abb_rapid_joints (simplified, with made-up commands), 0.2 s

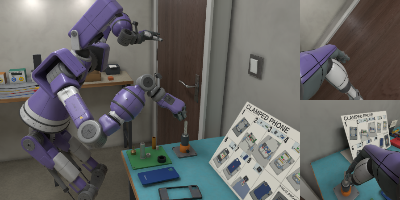R joints 71 38 -25 116 34 -90 76, 591 -177 176, 26 44 -86, 87 -49 0, 0, tips 15 40 124, 17 53 125, 6 43 71, -10 41 63. L joints 18 141 38 143 -114 110 22, 443 297 447, 94 27 -22, 25 -96 -10, 96, tips 15 12 123, 21 -106 124, 4 -106 125, -13 -107 122. Torso joints 380. Base. Camera 612 -1295 664, -13 93 -35, 99 14 0
T_ROB_R: MoveAbsJ [71.4,38.0,-25.2,115.6,33.6,-89.7,76.1], v10, fine, tool0;
T_ROB_R: g_MoveTo 0.0;
T_ROB_R: Set_thumb [15.3,39.9,124.1];
T_ROB_R: Set_index [17.3,53.1,125.3];
T_ROB_R: Set_middle [6.4,43.1,70.9];
T_ROB_R: Set_ring [-10.0,40.6,63.4];
T_ROB_L: MoveAbsJ [17.9,141.5,38.2,143.2,-114.2,110.2,21.9], v10, fine, tool0;
T_ROB_L: g_MoveTo 96.0;
T_ROB_L: Set_thumb [15.0,12.0,123.1];
T_ROB_L: Set_index [21.1,-105.6,124.2];
T_ROB_L: Set_middle [4.0,-106.2,125.3];
T_ROB_L: Set_ring [-12.6,-106.9,121.5];
Set_torso [379.5];
Set_base [0.0,0.0,0.0];

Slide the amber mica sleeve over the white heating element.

T_ROB_R: MoveAbsJ [61.7,42.7,-20.6,125.7,34.4,-88.7,79.8], v300, fine, tool0;
T_ROB_R: g_MoveTo 14.8;
T_ROB_R: Set_thumb [15.6,25.9,124.6];
T_ROB_R: Set_index [15.4,68.8,125.9];
T_ROB_R: Set_middle [6.4,43.6,74.5];
T_ROB_R: Set_ring [-10.0,40.3,65.6];
Set_base [-0.1,0.0,0.0];
